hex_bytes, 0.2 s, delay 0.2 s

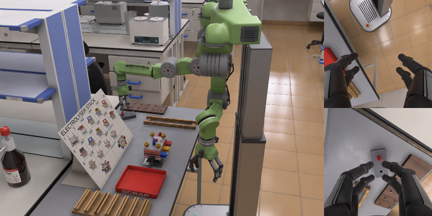R -265 991 1870, 1 100 0, -22 1 98, 18, tips 18 -17 147, 18 17 147, -18 17 146, -18 -17 146. L 153 945 1163, 0 100 0, 79 0 -62, 93, tips 18 54 147, 18 -54 147, -18 -55 146, -18 55 147. Base. Camera 1076, -2 48 88, 100 4 0

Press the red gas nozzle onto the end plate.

7FD7FC7FC800800800DB18008008008008008008008008008008008007FE804802800800800436800800800800800800800800800800800800800800800
